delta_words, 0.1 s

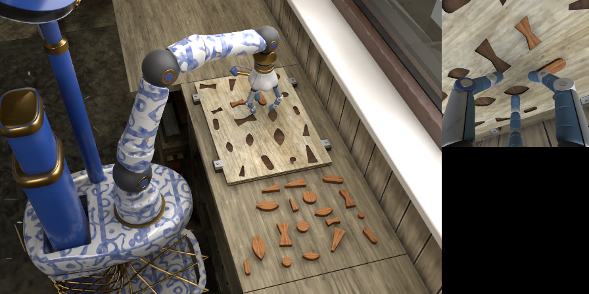R 123 1086 1144, 0 100 0, 71 0 70, 50, tips 0 -32 146, 29 17 146, -29 17 146. Base. Camera 1943, 0 75 66, 100 0 0

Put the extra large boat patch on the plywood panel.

R left 2 up 1 near 51 cw 4 open 5t500497500i502501500m499501500 B500500500
